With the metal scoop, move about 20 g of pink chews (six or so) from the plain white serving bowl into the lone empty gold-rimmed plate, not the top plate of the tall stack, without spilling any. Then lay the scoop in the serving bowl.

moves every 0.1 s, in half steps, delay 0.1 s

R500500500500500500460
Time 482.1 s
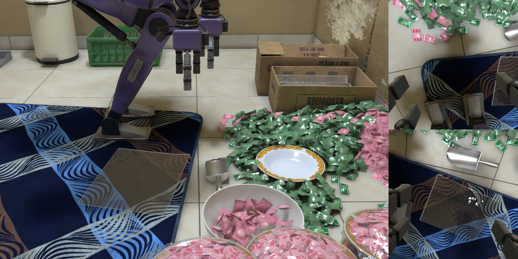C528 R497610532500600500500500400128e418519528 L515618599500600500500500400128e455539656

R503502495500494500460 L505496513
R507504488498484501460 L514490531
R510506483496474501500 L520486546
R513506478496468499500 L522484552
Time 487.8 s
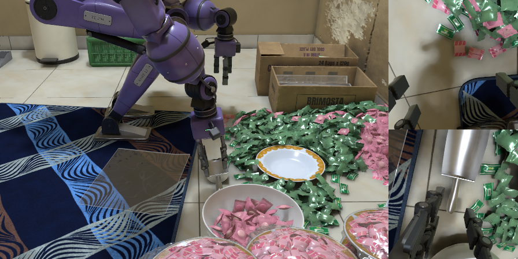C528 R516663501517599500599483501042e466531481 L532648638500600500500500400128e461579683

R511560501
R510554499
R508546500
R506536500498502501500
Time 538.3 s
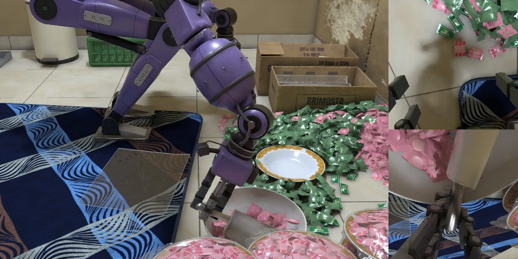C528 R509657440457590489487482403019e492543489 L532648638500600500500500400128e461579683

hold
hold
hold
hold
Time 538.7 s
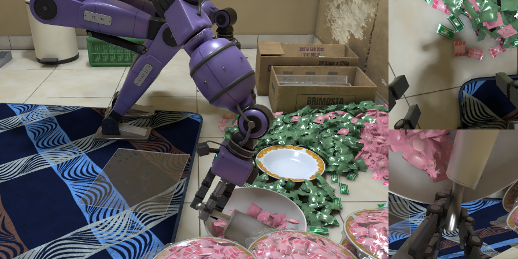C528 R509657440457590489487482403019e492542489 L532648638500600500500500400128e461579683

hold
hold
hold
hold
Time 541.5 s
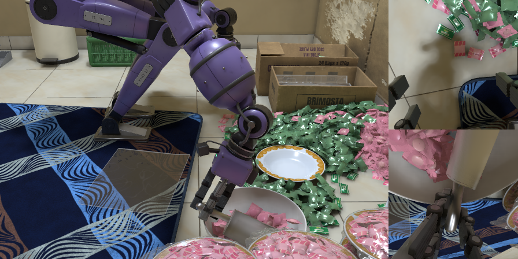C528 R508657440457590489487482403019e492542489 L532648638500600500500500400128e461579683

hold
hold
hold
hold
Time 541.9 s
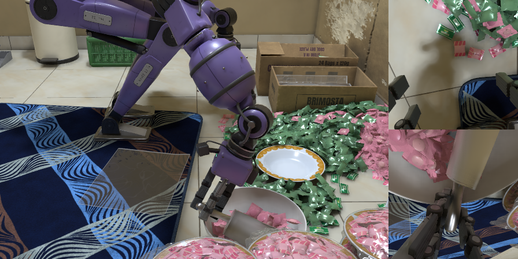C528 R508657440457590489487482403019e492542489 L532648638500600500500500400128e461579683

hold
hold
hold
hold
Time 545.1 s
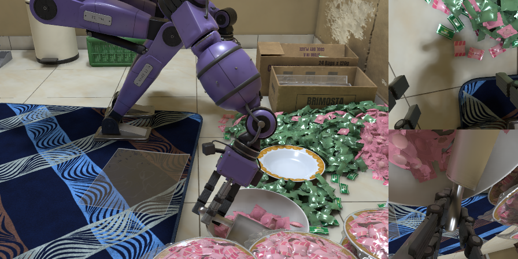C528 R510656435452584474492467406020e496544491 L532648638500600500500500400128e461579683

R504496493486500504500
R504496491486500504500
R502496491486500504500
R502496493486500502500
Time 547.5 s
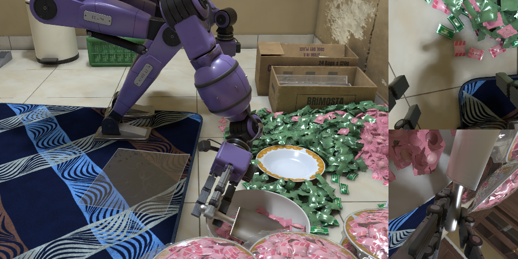C528 R510652432460546420513417446019e496550496 L532648638500600500500500400128e461579683

R490500509477494483500
R488502509477494481500
R488502509477494483500
R489502513478494481500
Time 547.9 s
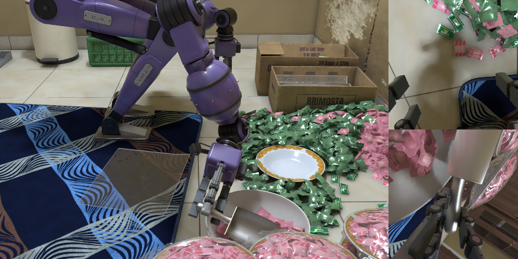C528 R508652434469537412507409459019e492553498 L532648638500600500500500400128e461579683

R489498515478496479500
R490492517479496476500
R491480523481496474500e488496493
R493472527485496473500
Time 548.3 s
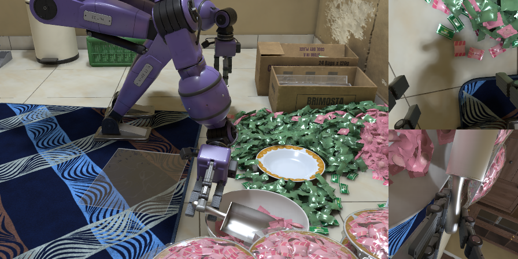C528 R506653437477528407498404472020e489557501 L532648638500600500500500400128e461579683

R493474527488498476500
R494480524491498482500
R497488513
R499494502497500495500
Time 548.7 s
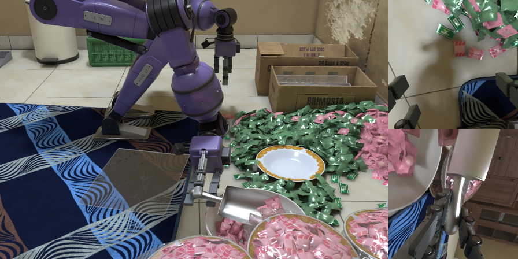C528 R504648443484524404483404479019e486554497 L532648638500600500500500400128e461579683

hold
hold
hold
hold
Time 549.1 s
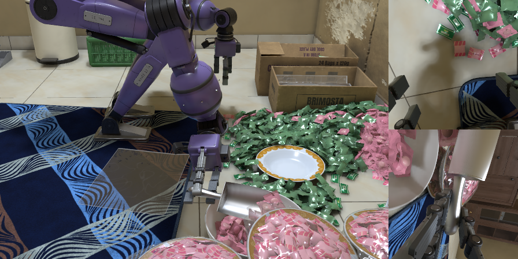C528 R504647443484523404481404480019e486553497 L532648638500600500500500400128e461579683

hold
hold
hold
hold
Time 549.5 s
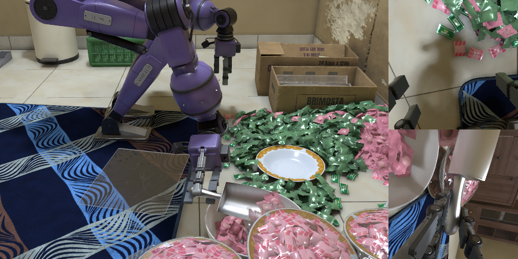C528 R504647443484523404481404480019e486553497 L532648638500600500500500400128e461579683

hold
hold
hold
hold
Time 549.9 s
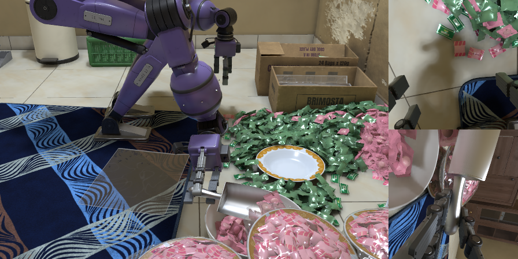C528 R504647443484523404481404480019e486553497 L532648638500600500500500400128e461579683

hold
hold
hold
hold
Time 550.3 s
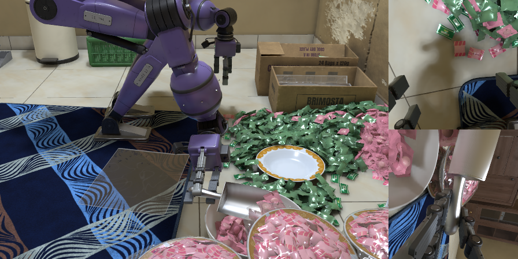C528 R504647443484523404481404480019e486554497 L532648638500600500500500400128e461579683

hold
hold
hold
hold
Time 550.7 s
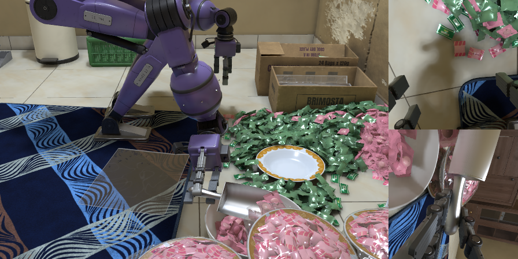C528 R504647443484523404482404480019e486553497 L532648638500600500500500400128e461579683

hold
hold
hold
hold
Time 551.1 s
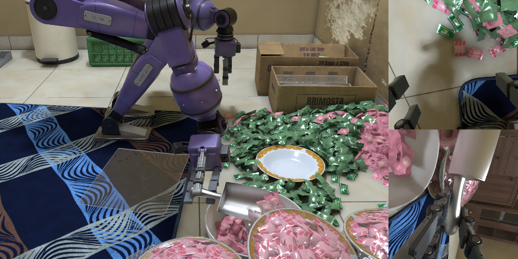C528 R504647443484523404482404480019e486553497 L532648638500600500500500400128e461579683

hold
hold
hold
hold
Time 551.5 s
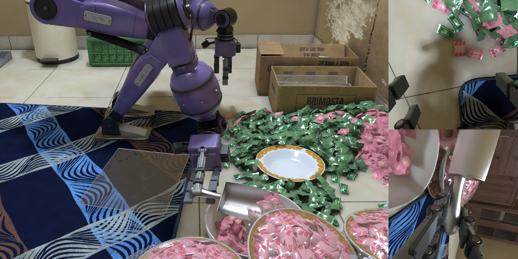C528 R504647443484523404482404480019e486553497 L532648638500600500500500400128e461579683

R500502500500500500500
R500506500501500502500
R499508502503500503500
R498506501503500503500
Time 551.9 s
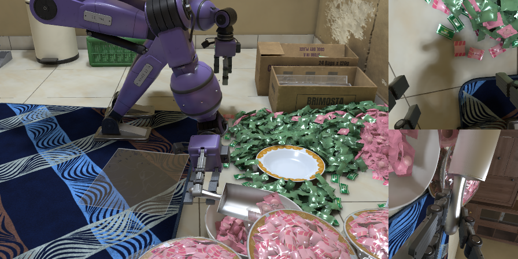C528 R504648443484523404483404480019e486554497 L532648638500600500500500400128e461579683

R499506498501500504500
R502506499501502502500
R501508502503502503500
R500506500503500503500
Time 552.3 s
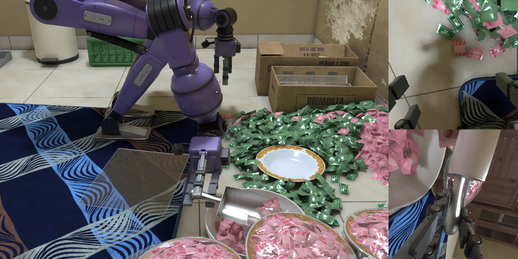C528 R504649444483525405486403478019e486555498 L532648638500600500500500400128e461579683

R500506500501500504500
R500506500501500502500
R500508500502500501500
R500508500503500503500
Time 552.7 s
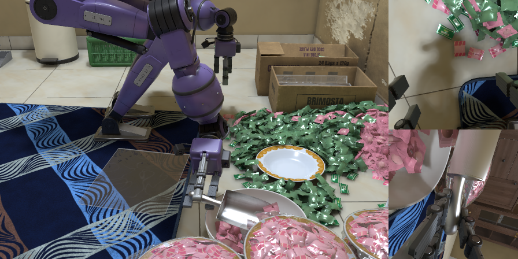C528 R504651444482526405490404475019e487556499 L532648638500600500500500400128e461579683

R502508499503502503500
R502506499501502502500
R502504499501500502500
R500506500501500504500
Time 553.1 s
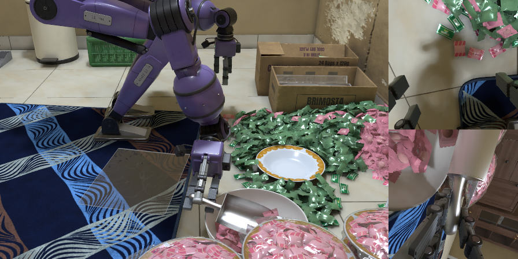C528 R504653444481527406494404473019e488556500 L532648638500600500500500400128e461579683

hold
hold
hold
hold
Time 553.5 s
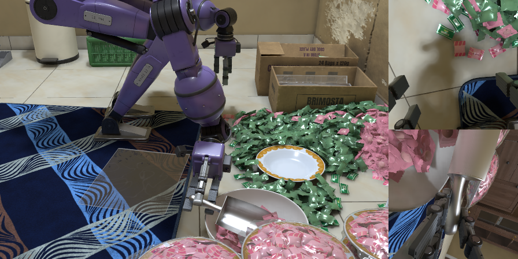C528 R504654444480528406496404472019e488557500 L532648638500600500500500400128e461579683

R500500500499500498500
hold
R500498500
hold
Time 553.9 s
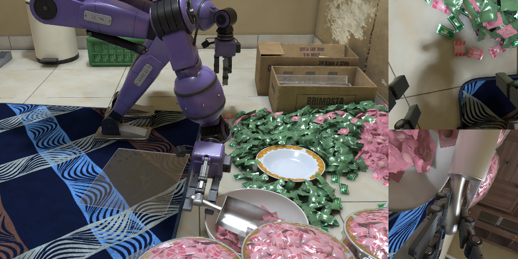C528 R504654444480528406496404472019e488557500 L532648638500600500500500400128e461579683

hold
hold
hold
hold
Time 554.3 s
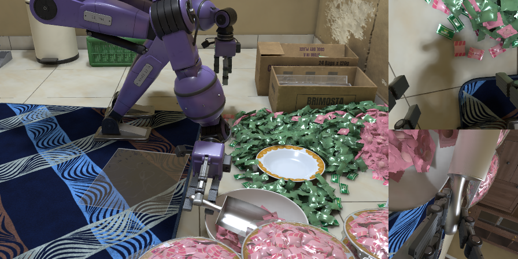C528 R504654444480528406496404472019e488557500 L532648638500600500500500400128e461579683

hold
hold
R500500500
hold
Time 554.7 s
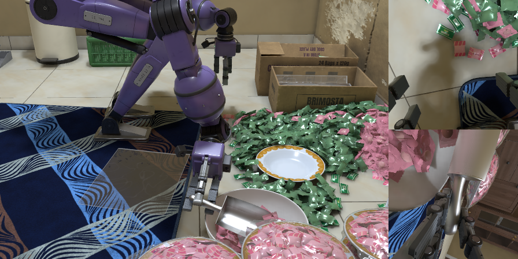C528 R504654444480528406496404472019e488557500 L532648638500600500500500400128e461579683

hold
hold
hold
hold
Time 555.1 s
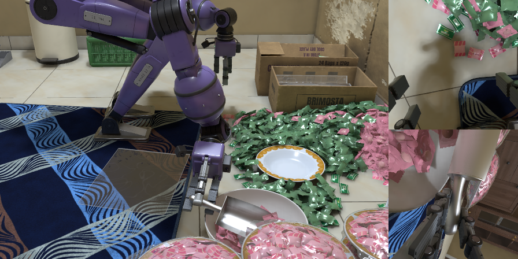C528 R504654443480528406496404472019e488557500 L532648638500600500500500400128e461579683

hold
hold
hold
hold
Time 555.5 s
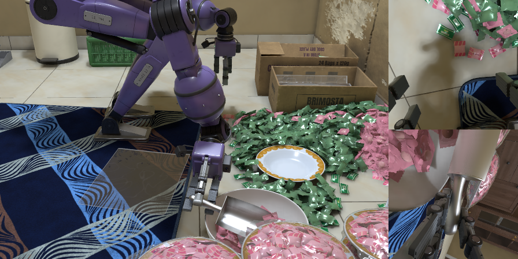C528 R504654443480528406496404472019e488557500 L532648638500600500500500400128e461579683

hold
hold
hold
hold
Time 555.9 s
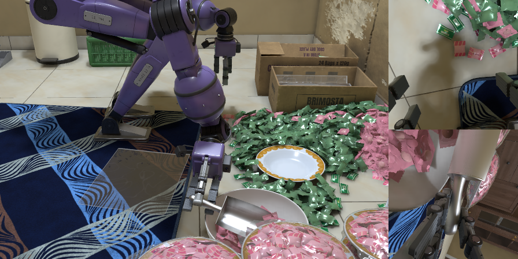C528 R504654443480528406496404472019e488557500 L532648638500600500500500400128e461579683

hold
R499498502499496496500
R496500507499492496500
R494500508498490499500
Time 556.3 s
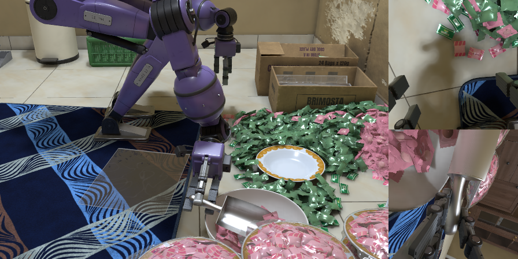C528 R504654444481528406496404472019e488557500 L532648638500600500500500400128e461579683

R498500507498490499500
R498500507499490498500
R496500507499492498500
R495498505497492497500
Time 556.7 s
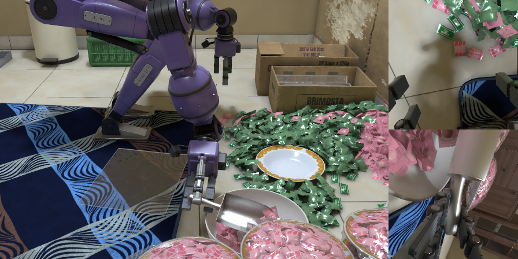C528 R503654445489528405498404472019e486556499 L532648638500600500500500400128e461579683

R498500507497490497500
R498500509499490498500
R498498509499490496500
R497496505497488495500
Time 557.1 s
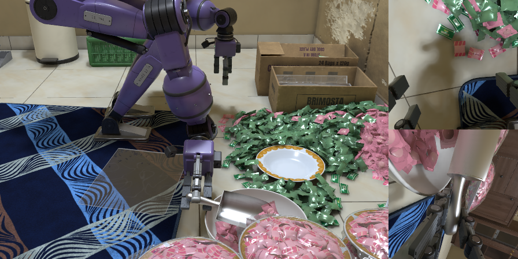C528 R502654447495528404499404472019e484556499 L532648638500600500500500400128e461579683

R495496505497488495500
R494494508497488495500
R494492508494488493500
R495490505494488491500
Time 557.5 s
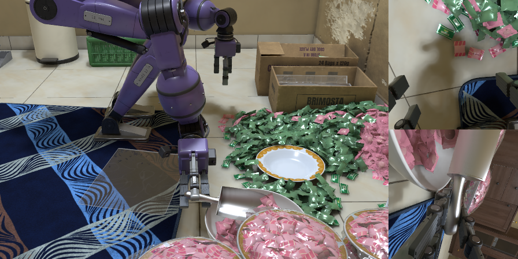C528 R501654448504526404499404474019e481555498 L532648638500600500500500400128e461579683

R495490505493490489500
R495488503493492487500
R495488503492494484500
R494486502491494482500
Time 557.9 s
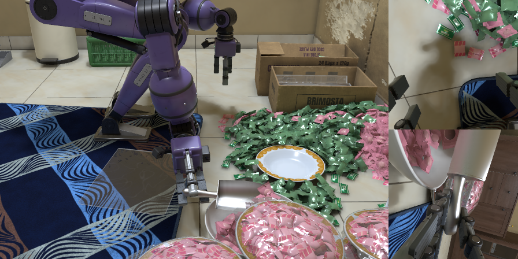C528 R500652449513522403495403478019e479556498 L532648638500600500500500400128e461579683

R494488500491496480500
R496490499491498482500
R498490501492500484500
hold
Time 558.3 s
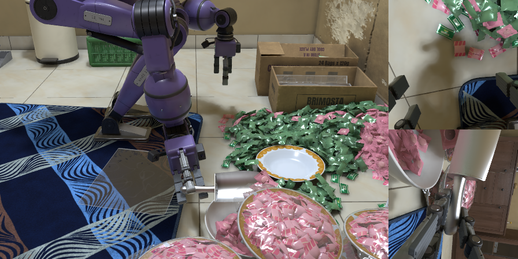C528 R499649450518514403484403483019e477558500 L532648638500600500500500400128e461579683

hold
R500498500
hold
R500498500499500496500
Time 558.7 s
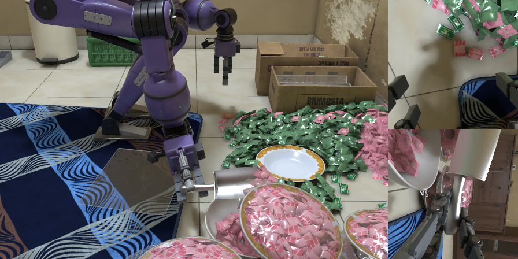C528 R499649450519511402481403485019e476559501 L532648638500600500500500400128e461579683

hold
hold
hold
hold
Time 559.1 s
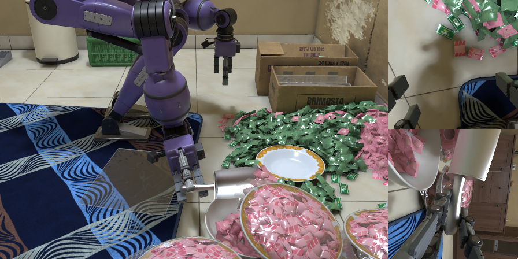C528 R499649450519511402481403485019e476559501 L532648638500600500500500400128e461579683

hold
hold
hold
hold
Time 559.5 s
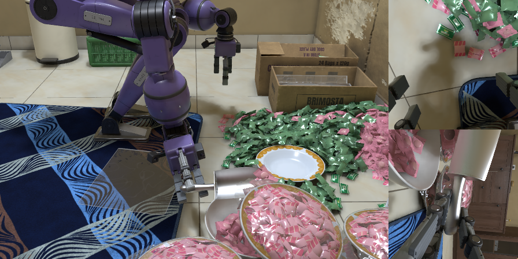C528 R499649450519511402481403485019e476559501 L532648638500600500500500400128e461579683

hold
hold
hold
hold
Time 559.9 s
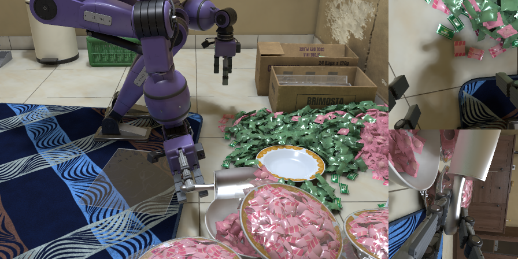C528 R499649450519511402481403485019e476559501 L532648638500600500500500400128e461579683

hold
hold
hold
hold
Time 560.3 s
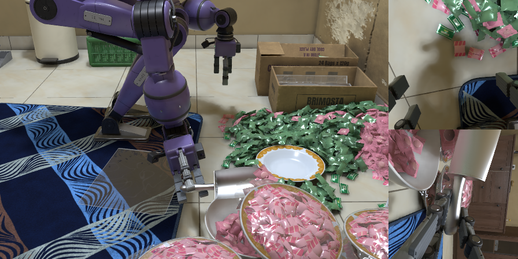C528 R499649450519511402481403485019e476559501 L532648638500600500500500400128e461579683

hold
hold
hold
hold
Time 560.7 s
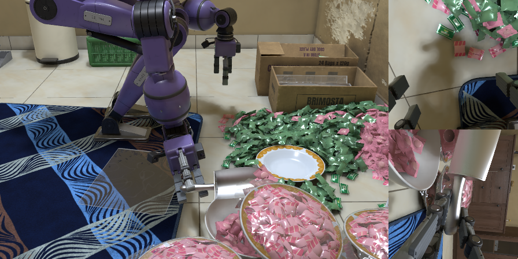C528 R499649450519511402481403485019e476559501 L532648638500600500500500400128e461579683

hold
hold
hold
hold
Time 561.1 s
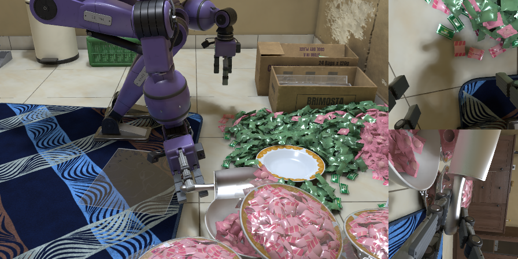C528 R499649450519511402481403485019e476559501 L532648638500600500500500400128e461579683

hold
hold
hold
hold
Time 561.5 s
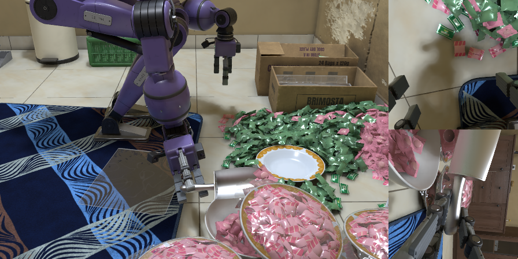C528 R499649450519511402481403485019e476559501 L532648638500600500500500400128e461579683

hold
hold
hold
hold
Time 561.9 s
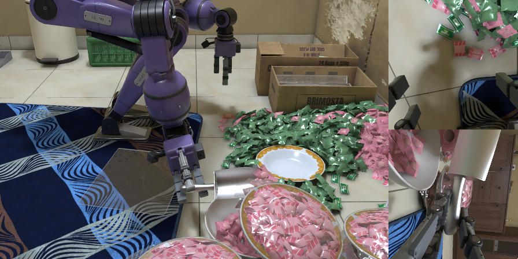C528 R499649450519511402481403485019e476559501 L532648638500600500500500400128e461579683

hold
hold
hold
hold
